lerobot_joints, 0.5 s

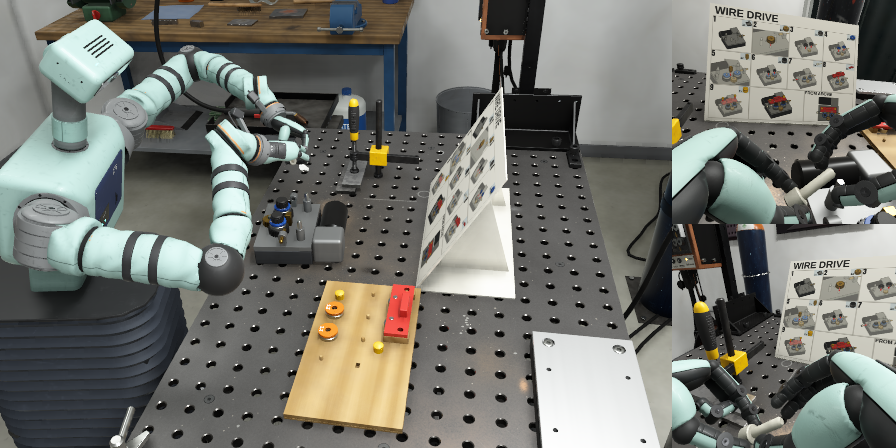R joints 87 29 -49 113 66 -94 142, 514 123 161, 8 74 -66, 99 -10 0, 25, tips 12 21 104, 18 58 105, 4 58 106. L joints 77 91 -56 124 99 -38 89, 516 155 138, -5 -77 -63, -100 -1 10, 6, tips 13 -25 104, 13 -49 105, 6 -38 53. Torso joints 150. Camera 640 -1134 814, -2 83 -55, 100 -1 -5
{"right_j1.pos": 87.4, "right_j2.pos": 29.0, "right_j3.pos": -49.0, "right_j4.pos": 112.7, "right_j5.pos": 65.8, "right_j6.pos": -93.8, "right_j7.pos": 142.2, "right_grip.pos": 30, "right_thumb_x.pos": 12.5, "right_thumb_y.pos": 20.8, "right_thumb_z.pos": 104.2, "right_index_x.pos": 17.5, "right_index_y.pos": 57.6, "right_index_z.pos": 105.2, "right_middle_x.pos": 3.6, "right_middle_y.pos": 58.4, "right_middle_z.pos": 105.6, "left_j1.pos": 77.1, "left_j2.pos": 91.0, "left_j3.pos": -55.7, "left_j4.pos": 124.5, "left_j5.pos": 99.3, "left_j6.pos": -37.7, "left_j7.pos": 89.0, "left_grip.pos": 7, "left_thumb_x.pos": 12.7, "left_thumb_y.pos": -25.2, "left_thumb_z.pos": 104.2, "left_index_x.pos": 13.2, "left_index_y.pos": -49.1, "left_index_z.pos": 105.3, "left_middle_x.pos": 5.7, "left_middle_y.pos": -37.7, "left_middle_z.pos": 53.3, "t1.pos": 150.2}

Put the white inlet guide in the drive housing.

{"right_j1.pos": 88.9, "right_j2.pos": 37.3, "right_j3.pos": -45.8, "right_j4.pos": 114.2, "right_j5.pos": 77.3, "right_j6.pos": -93.0, "right_j7.pos": 128.8, "right_grip.pos": 30, "right_thumb_x.pos": 12.6, "right_thumb_y.pos": 21.1, "right_thumb_z.pos": 105.0, "right_index_x.pos": 17.5, "right_index_y.pos": 57.7, "right_index_z.pos": 105.1, "right_middle_x.pos": 3.6, "right_middle_y.pos": 58.2, "right_middle_z.pos": 105.5, "left_j1.pos": 78.5, "left_j2.pos": 90.3, "left_j3.pos": -56.2, "left_j4.pos": 124.6, "left_j5.pos": 97.8, "left_j6.pos": -41.1, "left_j7.pos": 90.1, "left_grip.pos": 0, "left_thumb_x.pos": 13.2, "left_thumb_y.pos": -32.9, "left_thumb_z.pos": 102.2, "left_index_x.pos": 14.3, "left_index_y.pos": -41.7, "left_index_z.pos": 102.9, "left_middle_x.pos": 5.7, "left_middle_y.pos": -37.7, "left_middle_z.pos": 53.3, "t1.pos": 150.2}
